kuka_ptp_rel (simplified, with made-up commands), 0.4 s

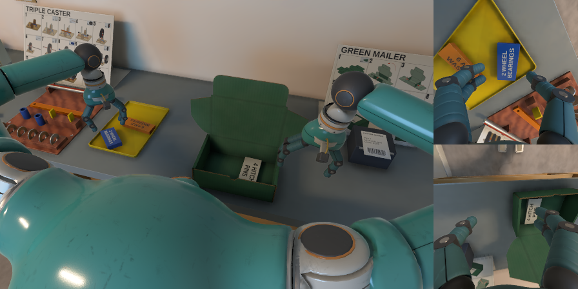R joints 81 83 -52 128 103 -85 -27, 374 -221 1030, 8 15 -99, -4 99 15, 100, tips 0 -59 145, 12 58 147, -12 58 146. L joints 65 81 -51 96 90 -89 -13, 470 400 937, 1 1 -100, -73 68 0, 71, tips 0 44 146, 12 -43 147, -12 -43 147. Torso joints 471. Base. Camera -156 -138 1551, 71 19 -68, 27 -96 2

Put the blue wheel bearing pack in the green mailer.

R: GRIP(100.1)
L: PTP_REL {A1 -3.52, A2 -1.51, A3 -1.11, A4 -0.17, A5 -2.62, A6 3.99, A7 0.14}
L: GRIP(57.6)
L: SET_thumb({thumb_x 0.0, thumb_y -5.6, thumb_z 0.0})
L: SET_index({index_x 0.0, index_y 6.5, index_z 0.0})
L: SET_middle({middle_x 0.0, middle_y 6.6, middle_z 0.0})
